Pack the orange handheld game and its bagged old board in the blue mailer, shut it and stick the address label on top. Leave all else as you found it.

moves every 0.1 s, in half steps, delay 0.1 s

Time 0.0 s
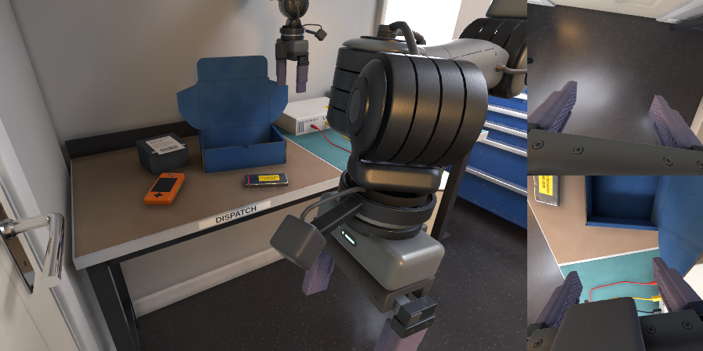C529 R516557484500600500453500588094e496476553 L515572300490599497459498591094e577519365

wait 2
Le512506504
hold
Le517508508
hold
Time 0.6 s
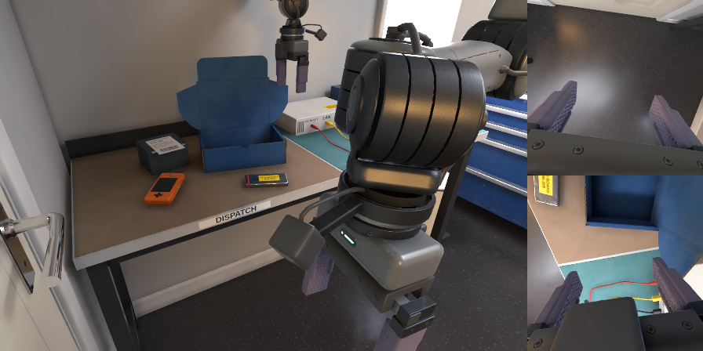C529 R517557484500600500453500588094e496476553 L515572300490599497459498591094e579520366

Le512506507
hold
R498506489498502503500 L505502504499504502500
R495512474495502506500e491512486 L510500507494512505500
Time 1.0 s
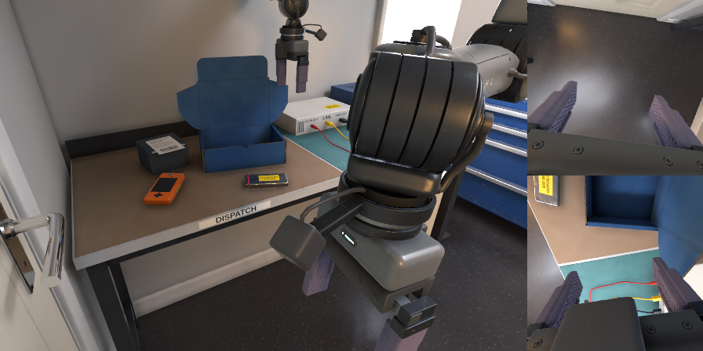C529 R516557484500600500453500588094e496477553 L515572300490599497459498591094e581521367

R492522454491504508500e482516474 L519502515490522507500
R489530436486506512500e484526468 L527506521487530507500
R487536425483506515500e496538469 L533506525481538508500
R486538416482506517500e509542474 L539506532474544511500e563520576
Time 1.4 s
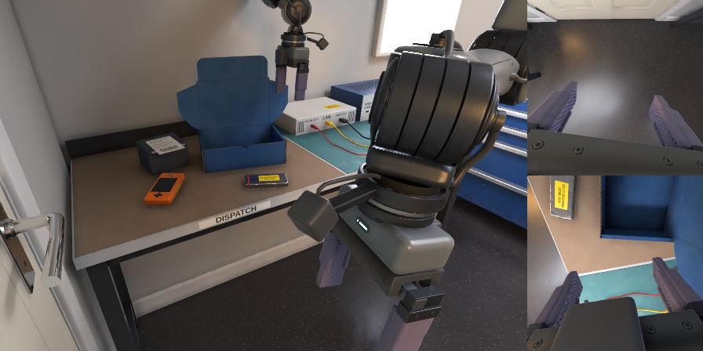C529 R514562473492599492456504590094e494483546 L520573304484598491477505597094e590525377

R486538416482508517500e518538483 L543506533473546509500e567514581
R488536420481508515500e519530492 L543508533474544508500e561508574
R485534423481506515500e520524497 L537506531472542507500
R486530429483506515500e508520489 L537504531474540505500
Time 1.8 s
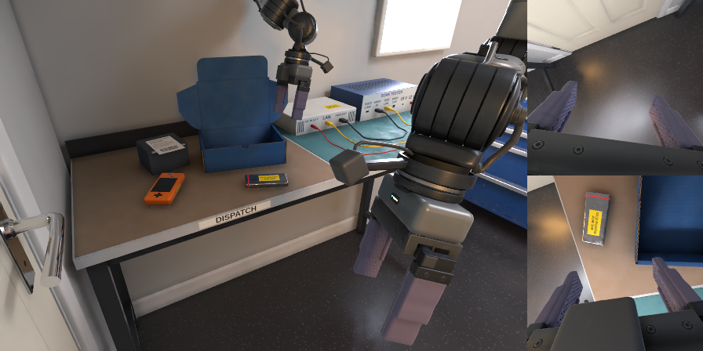C529 R511571454479596479460511591094e497491542 L529574311472594479510525596094e604527394

R487528432485506513500 L537504528472538504500
R483530427482506514500 L535504527470538503500
R482534421479506514500 L538506529469538501500
R483532424481506515500 L537504528470534500500
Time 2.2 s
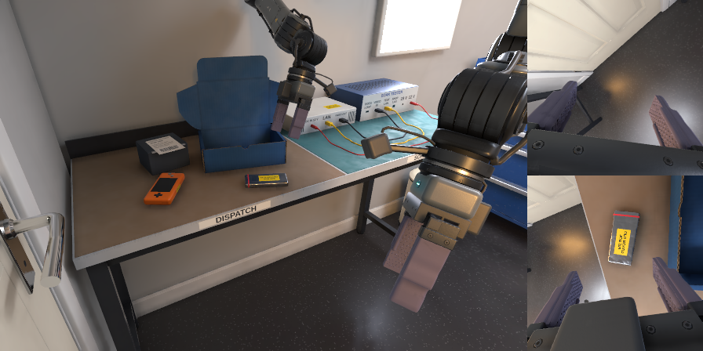C529 R508579437467589468463519591094e494496532 L538575318461586467539548578094e620525404

R485528431482504514500 L530504523474530501500
R488522443483504512500 L521502519480524500500
R490516457488504509500e494518448 L516502515486516499500
R495510474494502505500 L510502510490508500500
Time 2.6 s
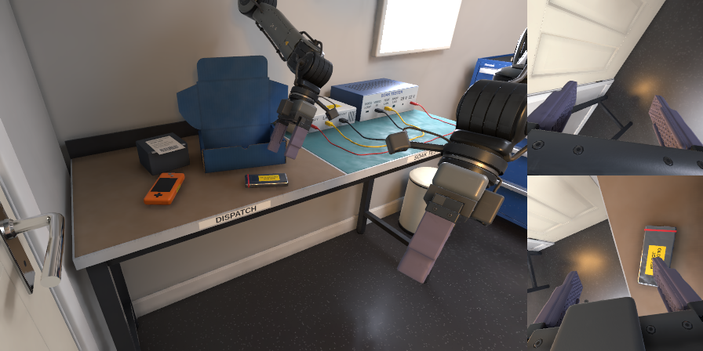C529 R506584425459582460464526590094e492502518 L543576322455581461552559562094e633521407

L503500502
hold
hold
hold
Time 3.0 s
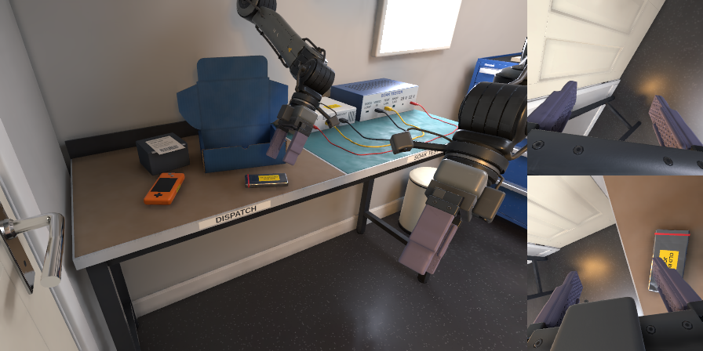C529 R505585423458581459464527590094e492502516 L544576323454579460553561559094e634521407

R500496500 L500496500
R500484500e500484500 L500484500e501484498
R500468500e500466500 L500468500e501466498
R500456500e500456500 L500456500e501456498
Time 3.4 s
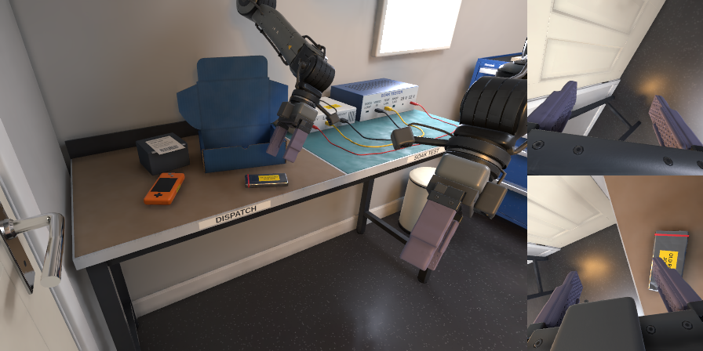C529 R505581423458581459464527590094e492499516 L544572323454579460553561559094e634517407

R500448500e498454503 L500450500e500458500
R500450500e498456503 L500452500e499460502
R500460500e500460500 L500458500e500460500
R500462500e500460500 L500460500e500460500
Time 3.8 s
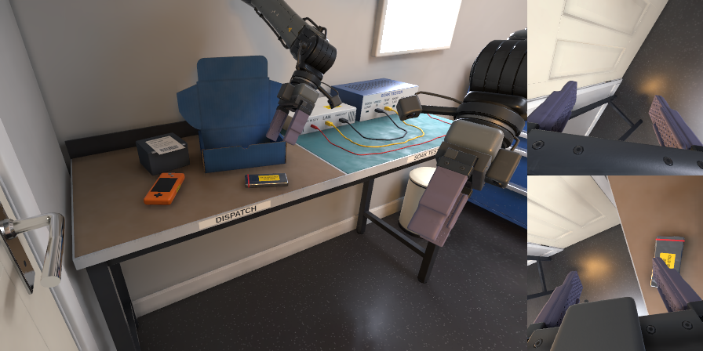C529 R505570423458581459464527590094e491489517 L544560323454579460553561560094e634508407

R500462500e500460500 L500462500e500460500
R500462500e500460500 L500462500e500460500
R500462500e501460498 L500462500e500460500
R501470498e504462498 L500470500e500460497
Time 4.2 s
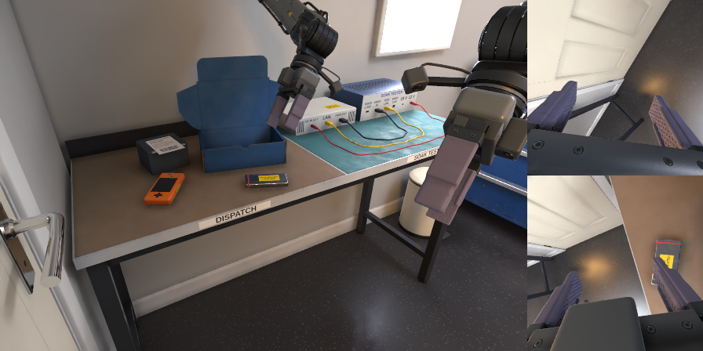C529 R505562423458581459464527590094e491480517 L544552323454579460553561559094e634499407

R500486500e504478498 L500486500e500474497
hold
hold
hold
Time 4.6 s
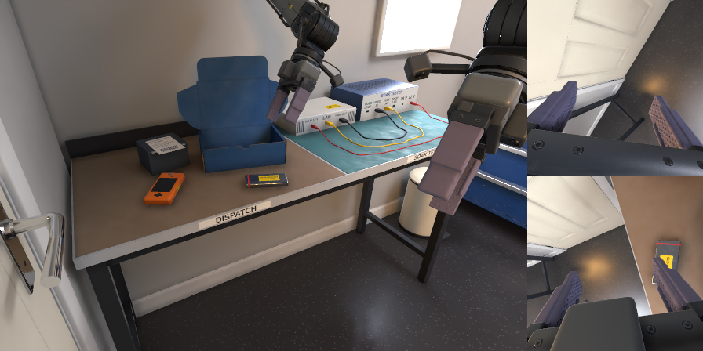C529 R505560423458581459464527590094e492477516 L544551323454579460553561560094e634496407

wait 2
B500500498
B501502493
B503503487
B504505480
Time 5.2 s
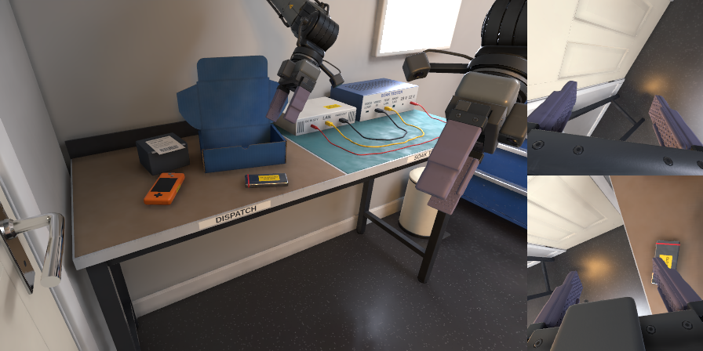C529 R505560424457581460466527590094e493477517 L541551323454579461554561558094e633496405

B505506474
B506508468
B508509463
B509510457
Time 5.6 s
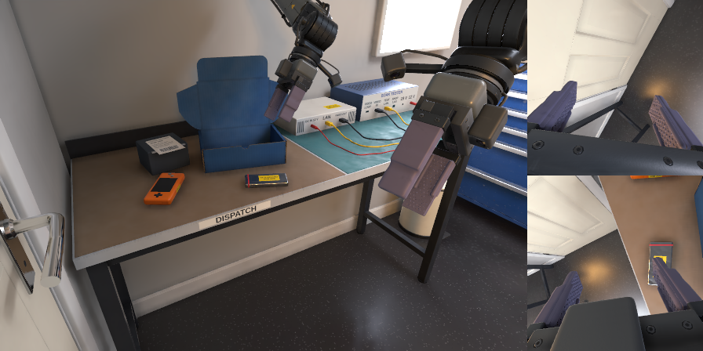C529 R502560427453581464475527593094e500477522 L529551324450579465559561553094e628496397

B510511451
B511512447
B512514442
B513515437
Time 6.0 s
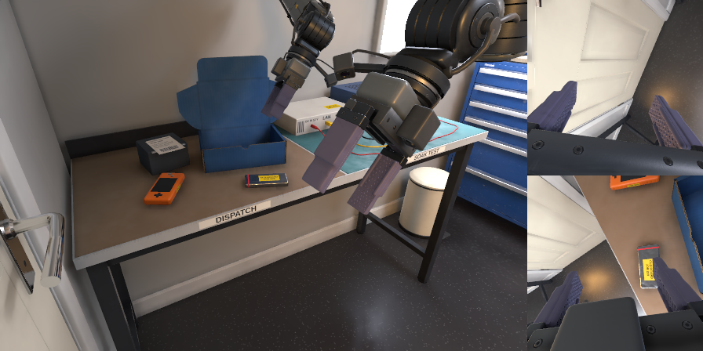C529 R498560435448581472491527596094e511477528 L508551328445579474567561543094e618496384

B514515433
B514516430
B515517427
B516517424
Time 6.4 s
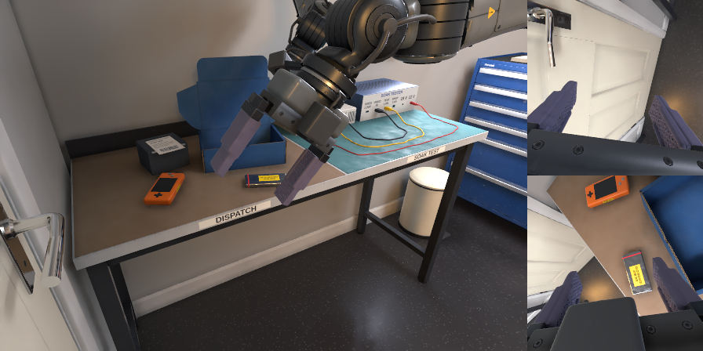C529 R495560445443581484511527596094e528477533 L482551338441579486575561527094e601496369

B517518421
B517518420
B517518419
B517519417
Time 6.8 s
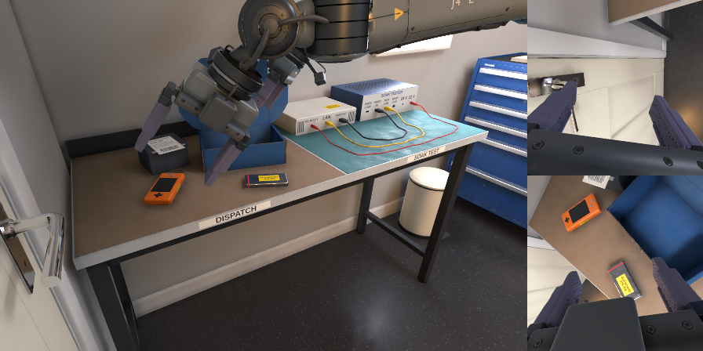C529 R494560455441581496532527591094e548477534 L458551354439579499579561511094e578496358

B517519416
B518519416
B518519418
B517518419
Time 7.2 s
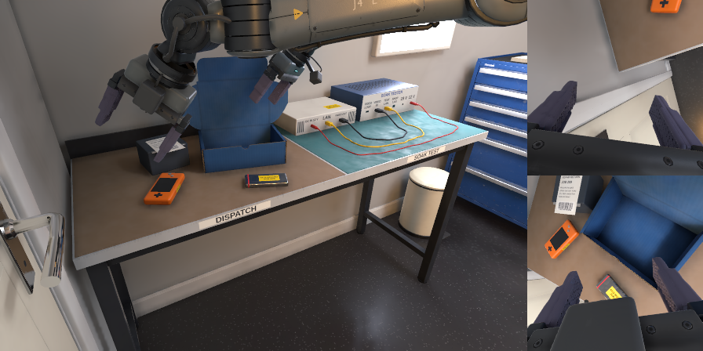C529 R497560469443581514556527578094e568477530 L433551383442579517579561487094e552496352

B516518420
B516518421
B516518424
B516517427
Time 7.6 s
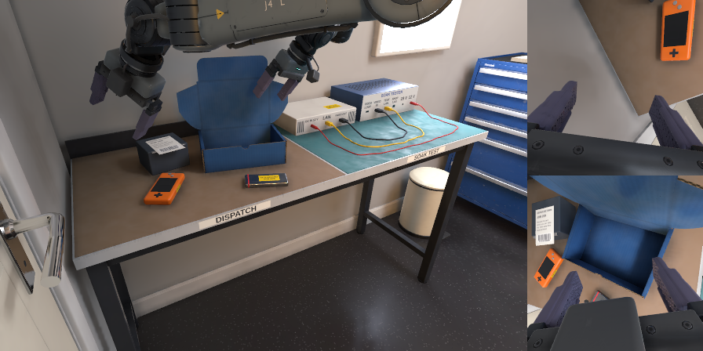C529 R501560479447581526572527564094e586477522 L421551408447579529574561471094e527496352

B515516430
B514515433
B512514437
B511513442
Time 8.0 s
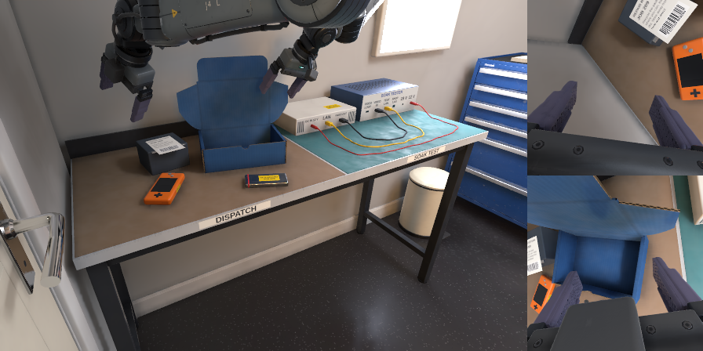C529 R508560488454581537585527545094e600477511 L413551438455579541565561454094e507496358

B511512447
B510512451
B509510457
L501500498 B508509462
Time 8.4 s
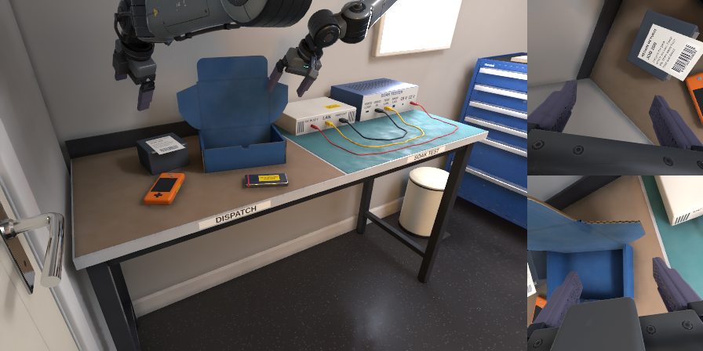C529 R513560493460581543590527533094e608477502 L412551456461579547558561446094e493496365

B506508468
B505506474
B504504480
B503503486
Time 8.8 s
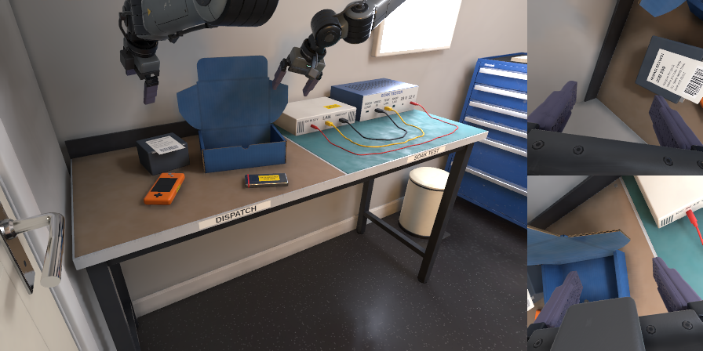C529 R518560495465581547593527524094e612477497 L413551469466579550552561440094e486496369

B501502493
hold
hold
hold
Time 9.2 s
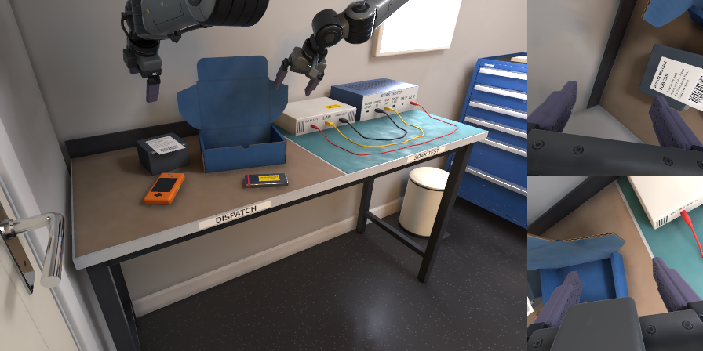C529 R518560495465581547594527523094e612477496 L414551471466579551552561440094e485496370

hold
L509508492504494495500
L517518481507486490500
L525530464510480487500
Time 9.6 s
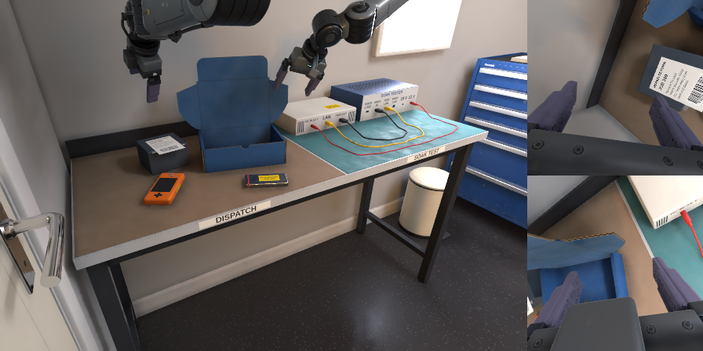C529 R518560496465581547594527523094e612477496 L415552469467579551555560443094e488495369

L526538447514474485500e537476465
L527548428517470481500e526468449
L526556417520468477500e515464444
L528562413518470473500e504468445
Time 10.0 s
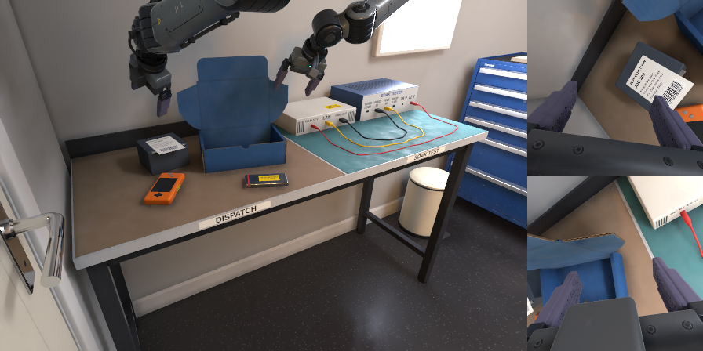C529 R518560495465581547594527523094e612477496 L421561456466578553573557463094e494488360

L527564412515474471500e503474457
L524566413513478467500
L523568417512482461500e491494486
L522570421507486458500e472506494
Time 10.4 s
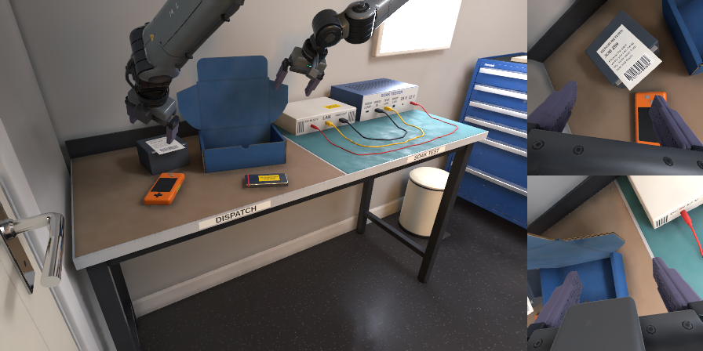C529 R518560496465581547594527523094e612477496 L427578435477579557592537486094e494484353

L521570433504490455500
L514562453502492458500
L508550473498494466500
L503538492498496476500
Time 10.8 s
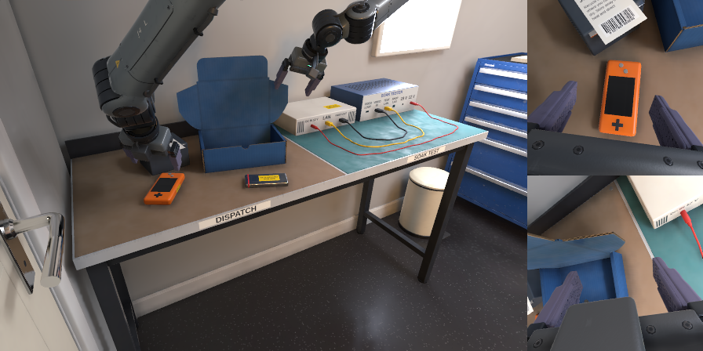C529 R518560495465581547594527523094e612477496 L430590424495582557599511493094e483488354

L501526506498496483500
L498514506499498492500
L499504502500500497500
hold
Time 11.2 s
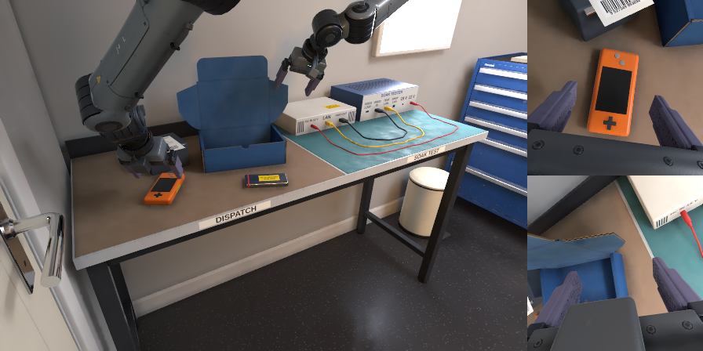C529 R518560496465581548594527523094e612477496 L430595425503582557600500495094e478490356

hold
L502518514
L502534527
L503538530
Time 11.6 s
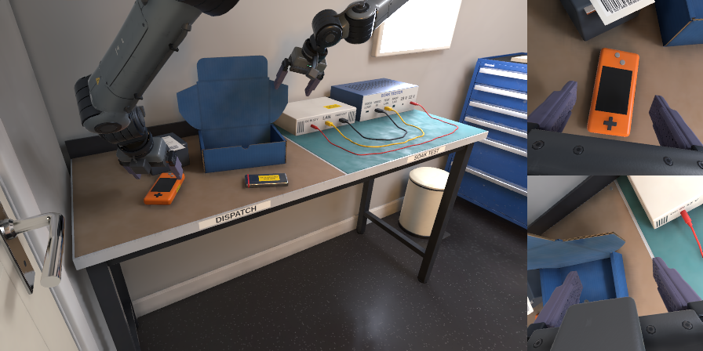C529 R518560495465581548594527523094e612477496 L431599427503582557600500495094e477492359

L501536518
L501534506
L502528501500498500467
L502516501
